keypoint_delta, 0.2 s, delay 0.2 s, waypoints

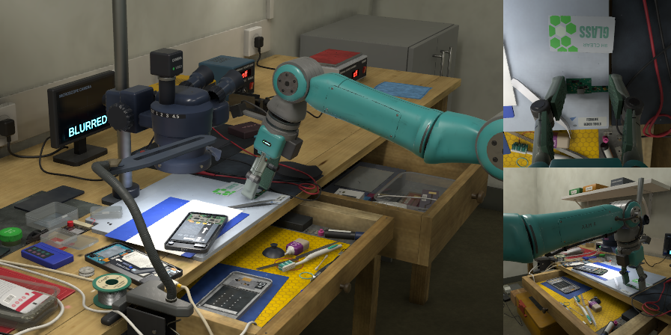R 21 573 1494, -30 94 17, 49 0 87, 49. Camera 597, 1 34 94, 100 -2 0

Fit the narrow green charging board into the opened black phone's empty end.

R494497493501499527520499502
